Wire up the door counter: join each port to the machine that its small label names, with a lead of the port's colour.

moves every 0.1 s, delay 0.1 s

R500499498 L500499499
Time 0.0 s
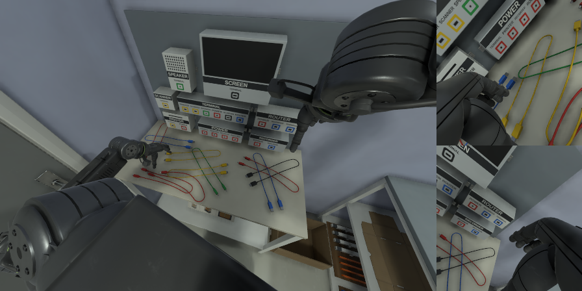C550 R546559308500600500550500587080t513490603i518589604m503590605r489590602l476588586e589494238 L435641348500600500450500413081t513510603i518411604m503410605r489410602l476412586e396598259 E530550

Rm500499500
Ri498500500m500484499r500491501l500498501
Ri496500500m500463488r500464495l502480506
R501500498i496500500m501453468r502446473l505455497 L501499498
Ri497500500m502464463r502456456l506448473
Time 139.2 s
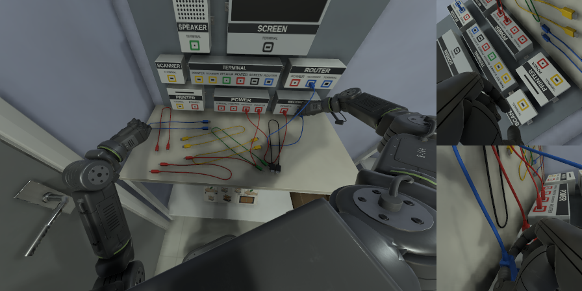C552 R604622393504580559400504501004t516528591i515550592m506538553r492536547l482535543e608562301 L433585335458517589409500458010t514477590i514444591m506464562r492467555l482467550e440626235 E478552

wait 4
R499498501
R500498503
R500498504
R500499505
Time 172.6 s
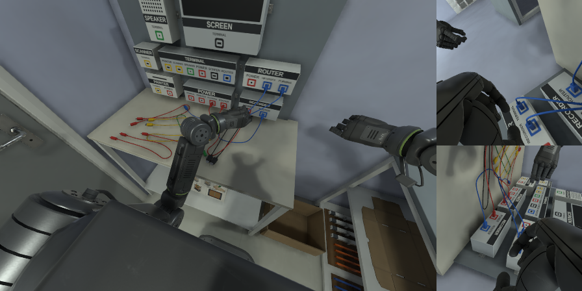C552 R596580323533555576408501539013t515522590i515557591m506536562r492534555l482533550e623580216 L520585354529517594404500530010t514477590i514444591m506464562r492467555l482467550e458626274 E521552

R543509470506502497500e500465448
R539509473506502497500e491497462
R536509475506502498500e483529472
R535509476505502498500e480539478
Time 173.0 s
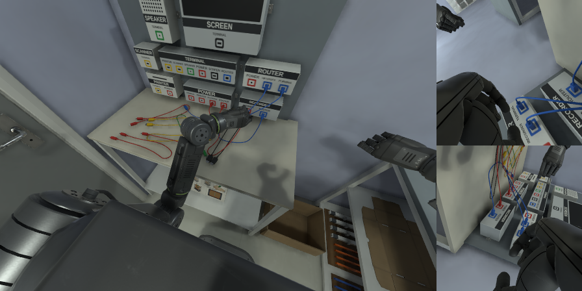C552 R612583313536547580409501541013t515522590i515557591m506536562r492534555l482533550e624569196 L520585354529517594404500530010t514477590i514444591m506464562r492467555l482467550e458626274 E521552

R531508478504502498500
R519506485
R508504492
hold
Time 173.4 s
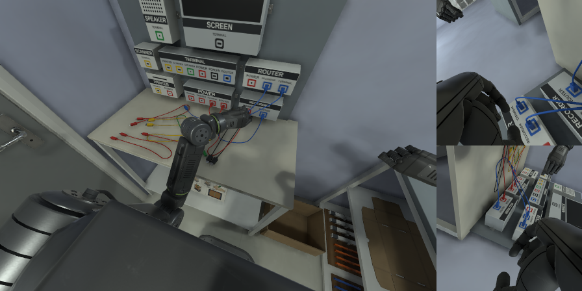C552 R624585306539542582409500542013t515522590i515557591m506536562r492534555l482533550e617581190 L520586354529517594404500530010t514477590i514444591m506464562r492467555l482467550e458626274 E521552

hold
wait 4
R498499500
hold
hold
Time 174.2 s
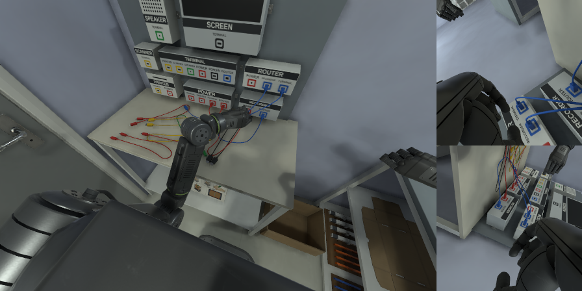C552 R624586305539542582410500543013t515522590i515557591m506536562r492534555l482533550e617581190 L520586354529517594404500529010t514477590i514444591m506464562r492467555l482467550e458626274 E521552

R498499499
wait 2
L488504508497497500500t500502500i500499500e487499508
L477509518494493500500e473497515
L466514529491490499500e459493522
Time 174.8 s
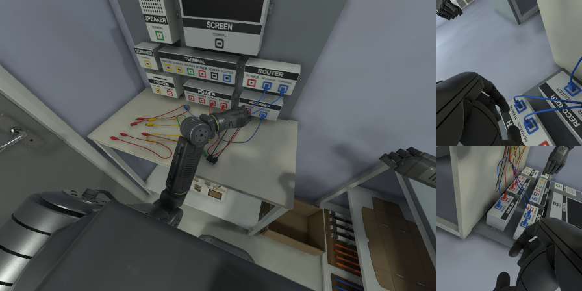C552 R624586305539542582410500543013t515522590i515557591m506536562r492534555l482533550e617581190 L519586356527519594404500528011t514477590i514444591m506464562r492467555l482467550e457626275 E521552

L460516534489488499500i500499500e460491521
L456517537488487499500
L455518537488486500500
L456518537488486500500
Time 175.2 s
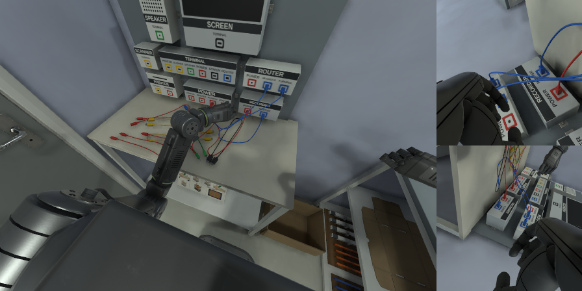C552 R624586305539542582410500543013t515522590i515557591m506536562r492534555l482533550e617581189 L505593367514531594401504514013t514478590i514443592m506464562r492467555l482467550e445623281 E521552

L456518537487486500500e497494513
L455518538487486500500
L455518538487486500500
L456519538488485500500
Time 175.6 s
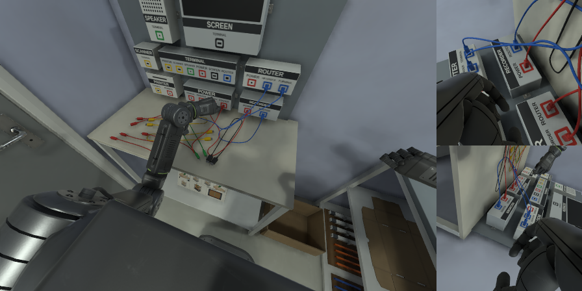C552 R624586305539542582410500543013t515522590i515557591m506536562r492534555l482533550e617581189 L489600381499546589400505496013t514478590i514443592m506464562r492467555l482467550e442620286 E521552

L456519537488485499500e500489519
L456519537488486499500e501488521
L456519538487486500500
L459522539487486500500
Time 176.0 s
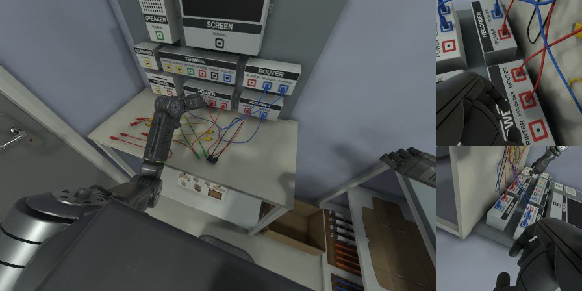C552 R624586305539542582410500543013t515522590i515557591m506536562r492534555l482533550e617581189 L473607394485558580402504479013t514478590i514443592m506464562r492467555l482467550e441617293 E521552

L462526539487485499500
L472533536488485498500
L481539533489486497500
L491538527491488497500
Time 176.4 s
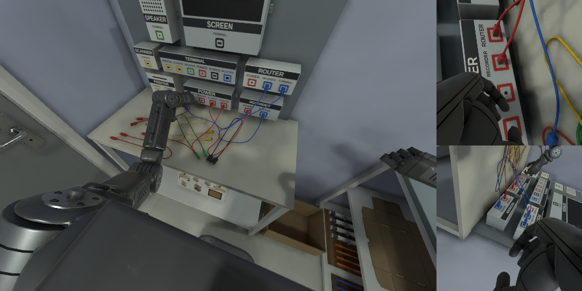C552 R624585305539542582410500543013t515522590i515557591m506536562r492534555l482533550e617581189 L461617407473570566408501461013t514478590i514443592m506464562r492467555l482467550e441610302 E521552

L496531520493491497500
L499519511496494498500
hold
hold
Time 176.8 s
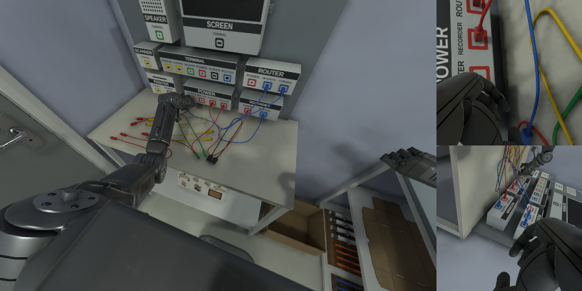C552 R624586305539542582410500543013t515522590i515557591m506536562r492534555l482533550e617581189 L459628414469577557412500452013t514478590i514443592m506464562r492467555l482467550e445606307 E521552

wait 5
L500499499
hold
hold
L500506499499496500500t501498500
L501512499499493500500t501493497i501507497m500500499r500499499
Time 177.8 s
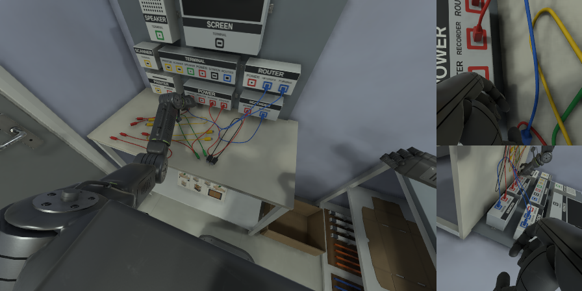C552 R624586305539542582410500543013t515522590i515557591m506536562r492534555l482533550e617581189 L459628414469576557413500452013t514478590i514443592m506464562r492467555l482467550e445606307 E521552

L502516499499492500500t500498500i500502500m499500500r499500500
L502516499500494500500t501495498i501505498
L500514499500496501500t501487494i502512494m500500498r500500498l500500498
L499512499t500501500i500501500m500500501r500499500l500500501
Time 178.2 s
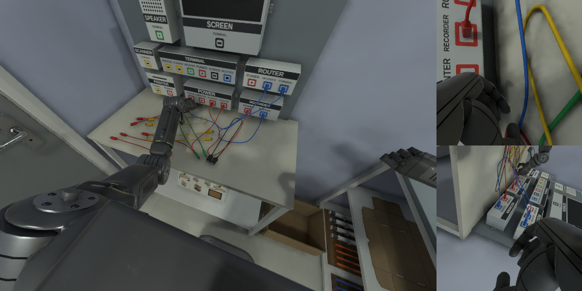C552 R624586305539542582410500543013t515522590i515557591m506536562r492534555l482533550e617581189 L459633414465577553417500445007t515474589i515446591m505464562r491466555l482467550e448607307 E521552

L499507499500499500500t500494498i501507498m500500499r500499499l500500499
Lt499508504i498493504m500500502r500500501l500500501
hold
L499500499
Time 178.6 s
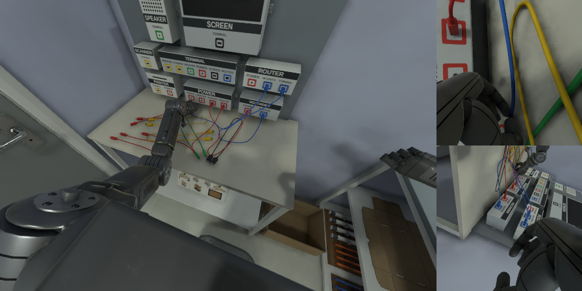C552 R624586305539542582410500543013t515522590i515557591m506536562r492534555l482533550e617581189 L459636414463577552418499443000t515469588i516453589m505464561r492466554l482467549e448607306 E521552

hold
Lt500498501i500502501
Lt500496500i500504500
Li501505500
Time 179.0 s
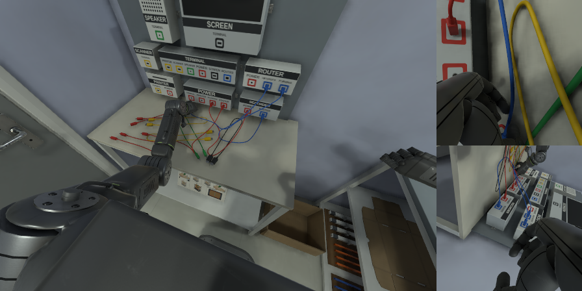C552 R624586305539542582410500543013t515522590i515557591m506536562r492534555l482533550e617581189 L459636414463577552418500443007t514475590i515447592m505464563r492466555l482467550e448607306 E521552

Lt501496500i501505500
Lt500498500i500505500
Lt500498500i500505500
Lt500497500i501505500
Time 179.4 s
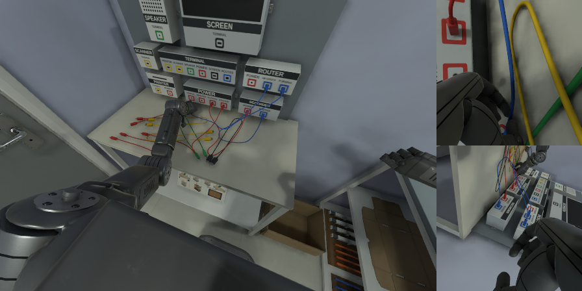C552 R624586305539542582410500543013t515522590i515557591m506536562r492534555l482533550e617581189 L459636414463577552418500443000t515470591i516453592m505464563r492466555l482467550e448607306 E521552

Lt500497500i501505499
Lt500496500i501505499
Lt500495499i501505498
Lt500497498i500503498
Lt500492495i501508495m500500498r500500499l501500499
Lt501488492i502512491m500500497r500500497l501500498
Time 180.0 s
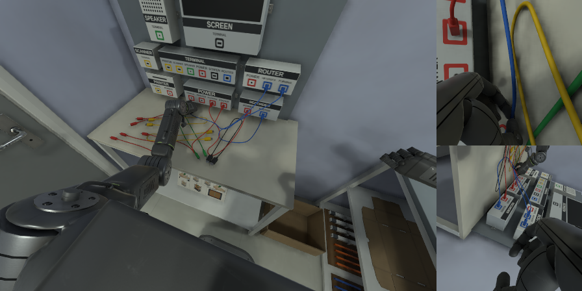C552 R624586305539542582410500543013t515522590i515557591m506536562r492534555l482533550e617581189 L459636414463577552418500443000t515468591i516455592m505464563r492466555l482467550e448607306 E521552

Lt502486492i503513491
Lm500500497l501500498
Lm500500497r500500498l501500498
Lr500500498
Lm500500497r500500498l500500498
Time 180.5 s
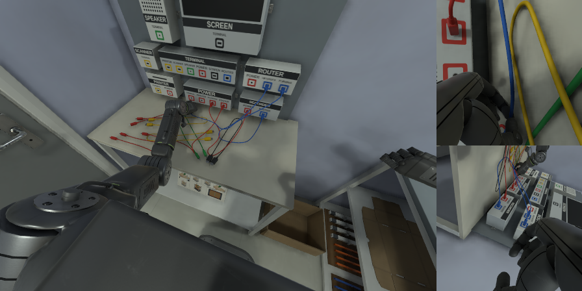C552 R624586305539542582410500543013t515522590i515557591m506536562r492534555l482533550e617581189 L459636414463577552418500443000t515468590i516456592m505464558r492466552l483467547e448607306 E521552

Lr500500498l500500498
Lm500500497r500500498
L500498498500501500500r500499498l500499498
L502492493500504500500m500499498e501504496
L505485486500508500500t501489494i502511493e497507492
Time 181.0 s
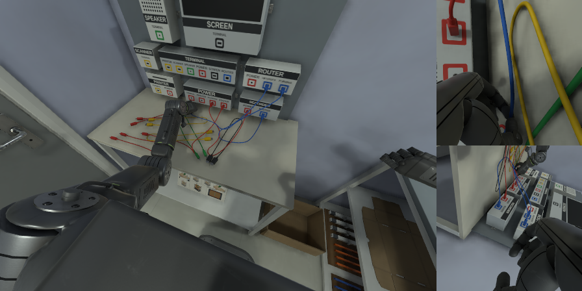C552 R624586305539542582410500543013t515522590i515557591m506536562r492534555l482533550e617581189 L459636414464577553417499444000t515468590i516456592m505464554r492466549l482467544e448607306 E521552

L509486478500515500500t501493497i502508496m500499499r500499499l500499499
L511490475500520500500m500499499
L512499474500524500500t501492496
L510505477500526499500t501490495i502510494r499499499l500499500
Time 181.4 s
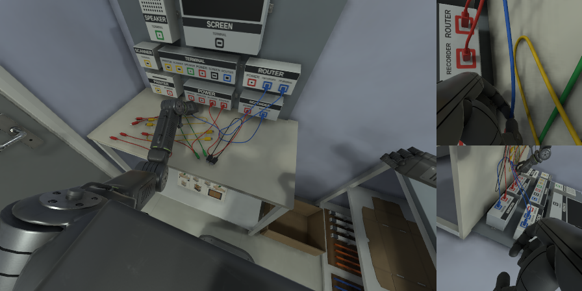C552 R624585305539542582410500543013t515522590i515557591m506536562r492534555l482533550e617581189 L463632407473577558409499459000t515468591i516456592m505462553r492465548l482466543e445610302 E521552

L508509482500523499500t501489494i502511493
L505509487500518499500t501488493i502512492
L503506493500511500500t502487492i503513491
Lt501490495i502510494
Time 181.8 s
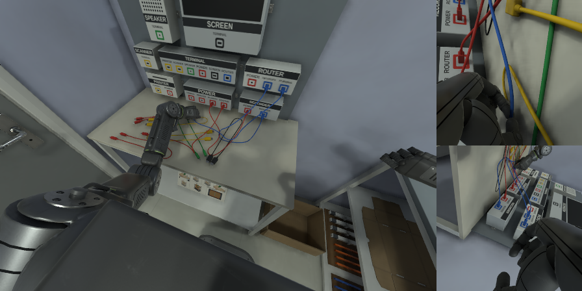C552 R624585305539542582410500543013t515522590i515557591m506536562r492534555l482533550e617581189 L467634401490577563401500484000t515468591i516456592m505462553r491464547l482465543e440612300 E521552

Lt500494497i501507496
hold
hold
Lt500495497i500505497m500500501
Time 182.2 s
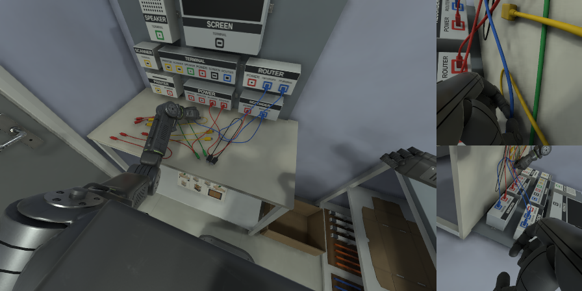C552 R624585305539542582410500543013t515522590i515557591m506536562r492534555l482533550e617581189 L467635401491577563401499487000t515468591i517456592m505462553r491464547l482465543e439611300 E521552

Lt500501499i499498499m500501504r500500501l500500502
Lt499507500i498490500m500503507r500502506l501503504
Lt500510501i499488499m500501508r500501505l501502506
Li499489500
